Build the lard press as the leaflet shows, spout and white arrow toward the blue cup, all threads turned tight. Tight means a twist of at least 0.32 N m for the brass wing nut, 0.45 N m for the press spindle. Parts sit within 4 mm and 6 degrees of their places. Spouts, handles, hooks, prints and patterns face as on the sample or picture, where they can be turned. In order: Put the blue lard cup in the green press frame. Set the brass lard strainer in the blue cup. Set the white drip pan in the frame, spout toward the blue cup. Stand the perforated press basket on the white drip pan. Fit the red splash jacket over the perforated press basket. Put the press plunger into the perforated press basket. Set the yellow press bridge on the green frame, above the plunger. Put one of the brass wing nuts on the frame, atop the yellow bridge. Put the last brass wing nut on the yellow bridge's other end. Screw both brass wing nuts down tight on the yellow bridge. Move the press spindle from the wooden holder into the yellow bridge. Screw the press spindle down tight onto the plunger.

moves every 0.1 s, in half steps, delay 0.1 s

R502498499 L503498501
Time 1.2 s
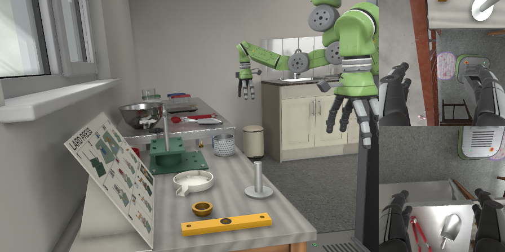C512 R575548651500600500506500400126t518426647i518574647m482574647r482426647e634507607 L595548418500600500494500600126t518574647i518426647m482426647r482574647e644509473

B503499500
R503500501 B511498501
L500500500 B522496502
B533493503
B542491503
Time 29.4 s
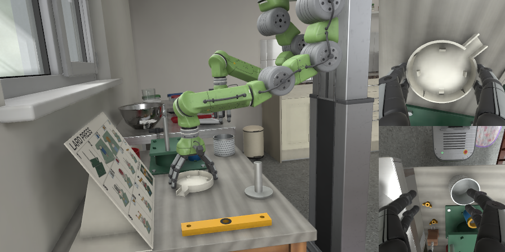C512 R533561576500600500509500400100t518442646i518558647m482558647r482442647e603521598 L496595480500600500406500467126t519573646i518426646m482426646r482573646e571518493

Lt500477506i500540506m500539506r500462506
Lt500474506i500543505m500542505r500458505
Lt499474505
hold
Li500541504m500539504
L503498501500498500500
L503484501500492500500
L503464503500484500500
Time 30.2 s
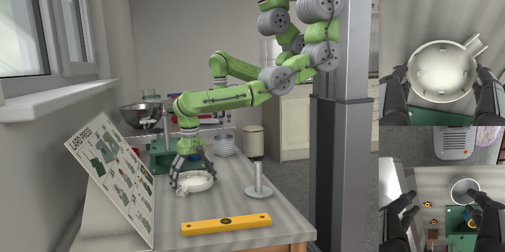C512 R533561576500600500509500400100t518442646i518558647m482558647r482442647e603521598 L496595480500600500406500467126t519572647i518430647m482430647r482571647e571518493

L501434513501468502500
L505412526500452500500
L507396541500442500500
L508392555500438500500
L510396570500436500500
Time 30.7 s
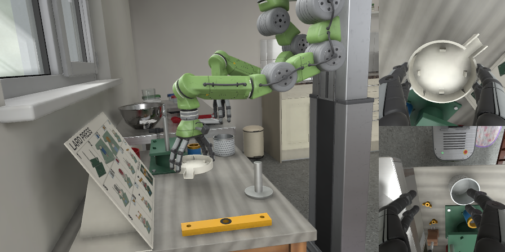C512 R533561576500600500509500400100t518442646i518558647m482558647r482442647e603521598 L497578485499600500422499438126t519572647i518430647m482430647r482571647e574514495

L511404580499434498500
L507418593501430497500e495472528
L505432602502428499500e489478531
L501442608502428499500e482482534
L495446609502428499500e471482539
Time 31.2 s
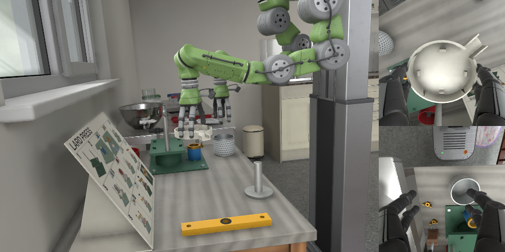C512 R533561576500600500509500400100t518442646i518558647m482558647r482442647e603520598 L499556507500600499473499404126t519572647i518430647m482430647r482571647e575508501

L483442603500428500500e458474540
L472434592500430500500e448462542
Re500502500 L456422575502434499500e440436537
L444414557502440499500
L440420537501448502500
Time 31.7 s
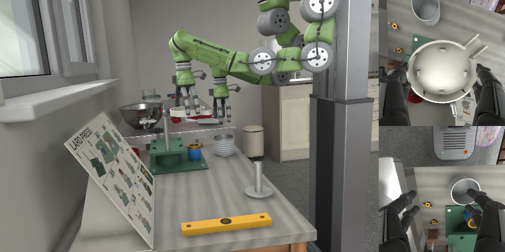C512 R533561576500600500509500400100t518442646i518558647m482558647r482442647e603521598 L493540532501600499537499407126t519572647i518430647m482430647r482571647e563499512

L439440520501454502500
L445474508501460502500
L451506502501466502500
L460546498501474502500
L468576496501482502500
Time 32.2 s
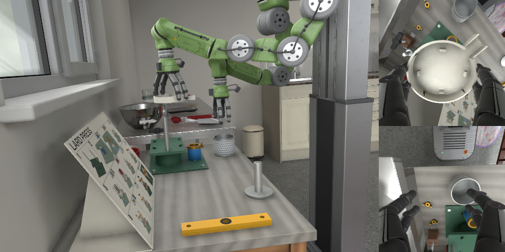C512 R533561576500600500509500400100t518442646i518558647m482558647r482442647e603521598 L477530538501600499571498430126t519572647i518430647m482430647r482571647e547490518

L478602494
L487612495501498502500
L496608495
L498592496
L500568496
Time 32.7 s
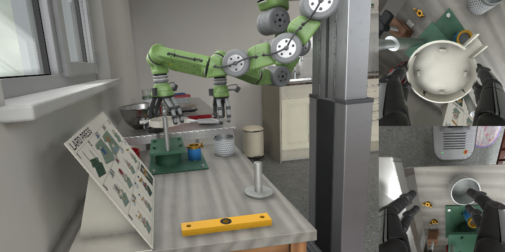C512 R533561576500600500509500400100t518442646i518558647m482558647r482442647e604521598 L471555538502600499577498437126t519572647i518430647m482430647r482571647e544502518

L502546495
L503526497
L504514498
hold
L502498499
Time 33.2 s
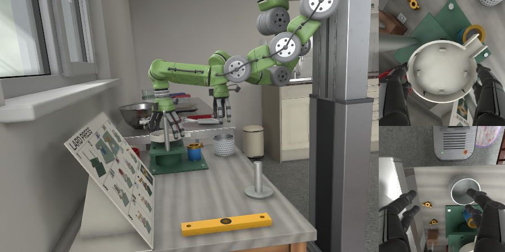C512 R533561576500600500509500400100t518442646i518558647m482558647r482442647e604521598 L471567538501600499577499436126t519572647i518430647m482430647r482571647e545507517

hold
hold
Lt498474505i501541504m501538504r501458504
hold
L503494497
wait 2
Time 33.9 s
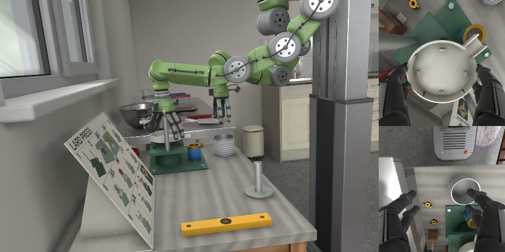C512 R533561576500600500509500400100t518442646i518558647m482558647r482442647e603521598 L471567538501600499577499436126t519572647i518430647m482430647r482571647e545507517

hold
L504506498502500499500e497514499
L504516498504500498500e497514497
L504520498
L502514499
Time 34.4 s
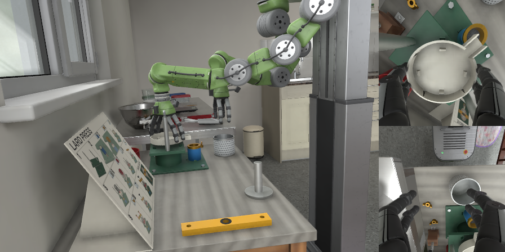C512 R533561576500600500509500400100t518442646i518558647m482558647r482442647e603522598 L471570538502600501577499436126t519572647i518430647m482430647r482571647e545509517

L504514498
L504508498
hold
hold
L502500499t499481504i501531505m501529505r501469505
Lt500494502i500510503m500510503r500490503
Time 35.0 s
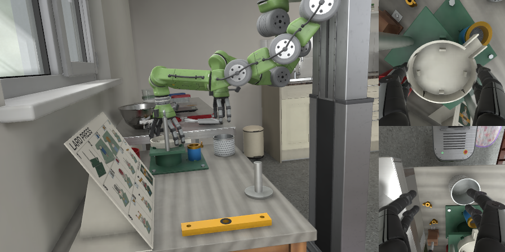C512 R533561576500600500509500400100t518442646i518558647m482558647r482442647e603522598 L471573538501600501577499436126t519572647i518430647m482430647r482570647e545510516

Lt500501500i500499500m500499500r500501500
Lt500501500i500499500m500499500
Lt500501500i500499501m500499501r500501501
Lt500501499i500499500m500499500r500501500
Lt500504498i500495498m500496498r500504498
Lt499505497i500495497m500495497r500505497
Lt499503498m500495497
Li500498499m500497499r500502499
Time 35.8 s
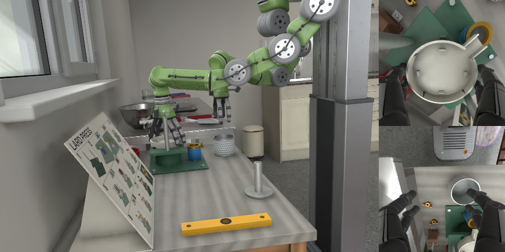C512 R533561576500600500509500400100t518442646i518558647m482558647r482442647e603522598 L471573538501600501577499436126t519578645i518423645m482424645r482577645e545510516

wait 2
R503498497 L504496498
R501502482500494500500 L504480498
R500504465500484500500 L506462498
R499508446501470502500 L519456489
R498512435500460500500 L538458477t500497502i500503502m500506502r500498501
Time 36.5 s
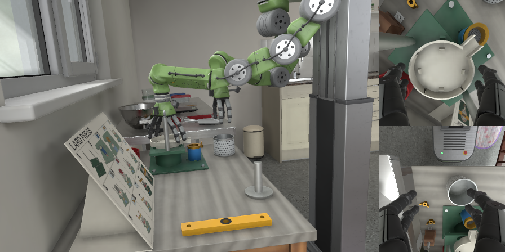C512 R533562573500600500515500401100t518442646i518558647m482558647r482442647e602522598 L471570538501600501577500436126t518579644i518421644m482421644r482579644e545509516

R499518433500460500500 L564468462t500491503i500509503m500511502r500492503
R499524442500468500500 L584476447t500488503i500513503m500514502r500489503
R500526461498482501500 L596490435i500512501m500510501r500490502
R501524482 L599502431497500499500i500511500m500511500r500490500
R502516495 L595518427i500511500m500512500r500488500
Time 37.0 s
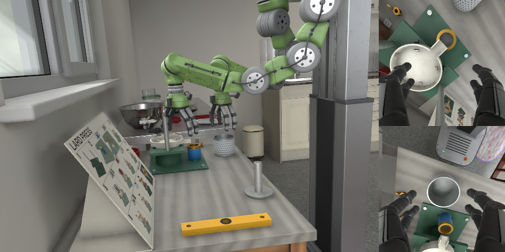C512 R532568558500600501543500409100t518442646i518558647m482558647r482442647e596524595 L488562527500600501577501436118t518567647i518433647m482435647r482569647e561519510

R502510499 L588528427497500499500t500496500i500511500m500512500r500489500
L577530432t500492500i500512500m500512500r500488500
R501502502 L568528440t500490500i500511500m500512500r500488500
R501500502 L551522456t500491500i500511500m500512500r500488500
L538516471t500491500i500512500m500512500r500488500
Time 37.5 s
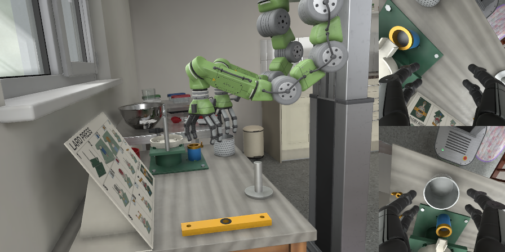C512 R532570557500600500543500410100t518442646i518558647m482558647r482442647e596526595 L509568509499600500577501436093t518559647i518450647m482452647r482552647e583528501

L523508483t500491500i500512500m500512500r500488500
L514504492t500491500i500512500m500512500r500488500
Lt500490500i500512500m500511500r500488500
Lt500490500i500506500m500505500r500489500
L502500499t500490500i500505500m500504500r500495500
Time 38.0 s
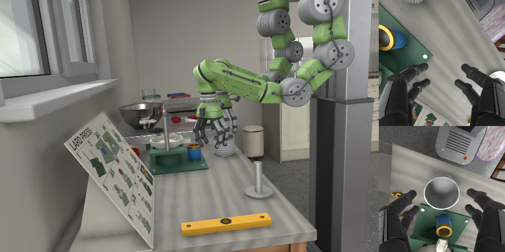C512 R532570557500600500543500410100t518442646i518558647m482558647r482442647e596526595 L514571504500600500577500436062t518545647i518467647m482469647r482534647e588529500

Lt500488500i500504500r500496500
Li500501500m500501500r500499500
Lt500494499i500511498m500510498r500489498
Li500502500m500501500r500499500
L501500502t500494499i500507499m500506499r500494499e500496500
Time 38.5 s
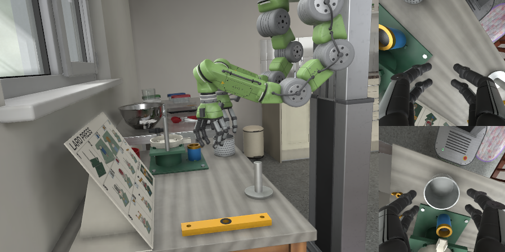C512 R532570557500600500543500410100t518442646i518558647m482558647r482442647e596526595 L514571504500600500577500436040t518530647i518473647m482474646r482526647e588529500

Lt500498500i500497501m500496501r500504501e500496500
hold
hold
Li500498500
R502508499
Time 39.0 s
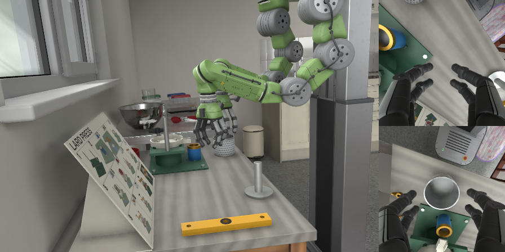C512 R532570557500600500543500410100t518442646i518558647m482558647r482442647e596526595 L514571504500600500577500436036t518527646i518474647m482474647r482526647e588529500

R503526501
R503540501
R503546501
R502540499t500509500i500495500m500496500r500504500
R502526499
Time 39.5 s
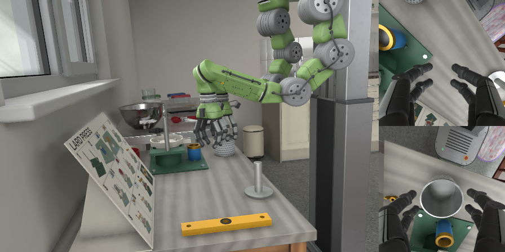C512 R532579557500600500543500410099t518442646i518558647m482558647r482442647e597529596 L514571504500600500577500436037t518527646i518474647m482474647r482527647e588529500

R500512500t500506500m500496500
Ri500495500m500496500r500504500
R503500501t500495500i500495500m500496500r500504500
Ri500495500m500496500r500504500
Ri500495500m500495500r500504500
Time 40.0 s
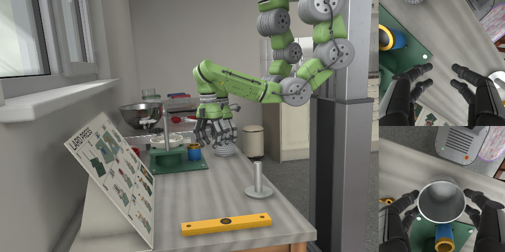C512 R532582557500600500543500410087t518447647i518550647m482552647r482448647e597531596 L514571504500600500577500436037t518527646i518474647m482474647r482527647e588529500

Rt500498500i500495500m500495500r500504500
Ri500501500m500495500r500504500
Rt500503500i500499500m500499500r500501500
Rt500510500i500490500m500490500r500510500
Rt500519500i500476498m500478498r500523498
Rt500525498i500465494m500465494r500535495
Rt500524497i500464493m500464493r500538493
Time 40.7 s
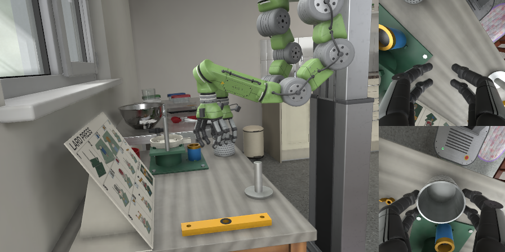C512 R532582557500600500543500410080t518451647i518547647m482546647r482451647e597531596 L514571504500600500577500436037t518527646i518474647m482474647r482527647e588529500

Ri500464493
R500488500500498500500
R496470502500496500500
R482446499501492502500
R463426494501488502500
R442414488500484500500
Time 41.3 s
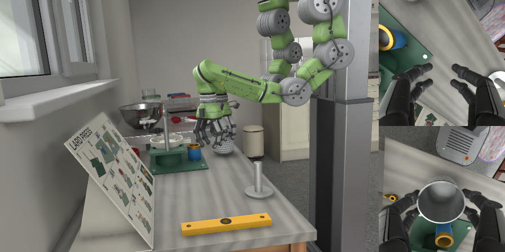C512 R530577558500600500545500411078t519452646i518546647m482546647r482452647e596529595 L514571504500600500577499436037t518527646i518474647m482474647r482527647e588529500

R427410483500482500500
R418412476500482500500
R413418470500480500500
R411430460501478502500
R408440453499478503500
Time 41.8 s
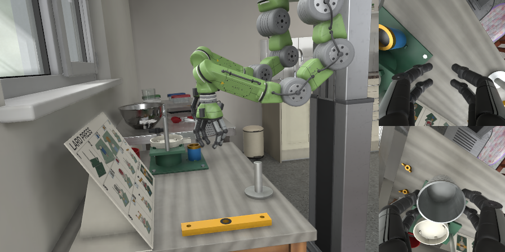C512 R511555552501600500559500419078t519452646i518546647m482546647r482452647e576515585 L514571504500600500577500436037t518527646i518474647m482474647r482527647e588529500

R404456448499478503500e408438453 Le498502501
R395470449499476503500
R399488457499480503500
R407504470499484503500
R427514483499490503500
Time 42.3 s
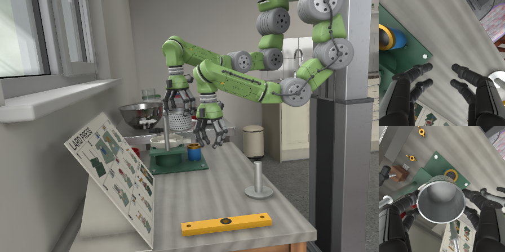C512 R484546540501600501574500433078t519452646i518546647m482546647r482452647e551500573 L514571504500600500577500436037t518527646i518474647m482474647r482527647e588529500

R451518493
R473518498
R491514499
R500508500
hold
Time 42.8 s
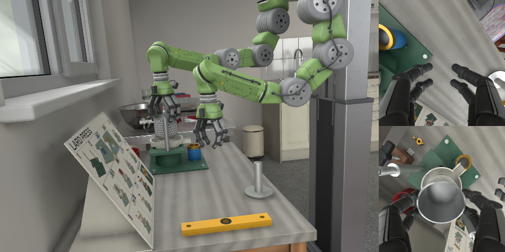C512 R471551538501600501577500437078t519452646i518546647m482546647r482452647e541498570 L514571504500600500577500436037t518527646i518474647m482474647r482527647e589529500

hold
hold
R503512501
R503526501
R503528501
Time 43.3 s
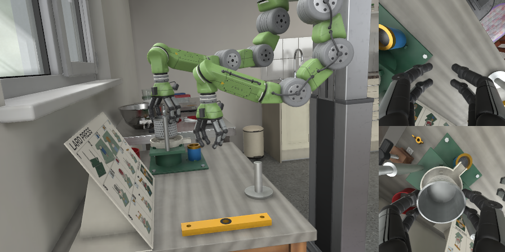C512 R471553537500600500577500437078t519452646i518546647m482546647r482452647e541499570 L514571504500600500577500436037t518527646i518474647m482474647r482527647e588529500

R503522501498500501500
R503516501
R503510503
R503502501
hold
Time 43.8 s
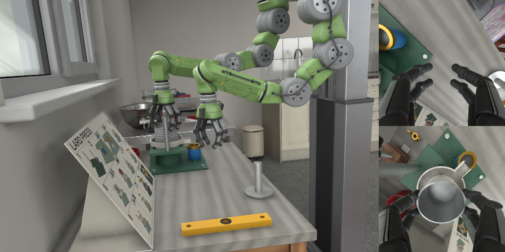C512 R471559537500600500577500437078t519452646i518546647m482546647r482452647e542502570 L514571504500600500577500436037t518527646i518474647m482474647r482527647e589529500

hold
R503500501t500511500i500481499m500482499r500519499
Rt500499500i500500501m500500501r500500501
Ri500501500m500501500r500499500
Rt500499500i500501500m500501500r500499500
Rt500499500i500502500m500502500r500499500
Rt500498500i500502500m500502500r500498500
Rt500493500i500508500m500509500r500493500
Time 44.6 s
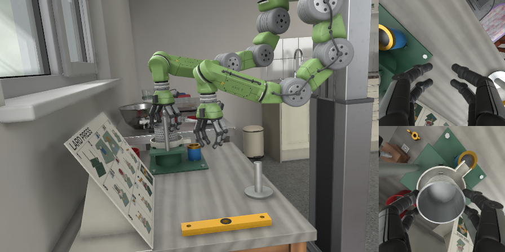C512 R471560537500600500577500437084t519449647i518549647m482548647r482448647e541502570 L514571504500600500577500436037t518527646i518474647m482474647r482527647e588529500

Rt500494500i500507500m500507500
Rt500497500r500497500
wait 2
Rr500501500
R503488503
R503472503
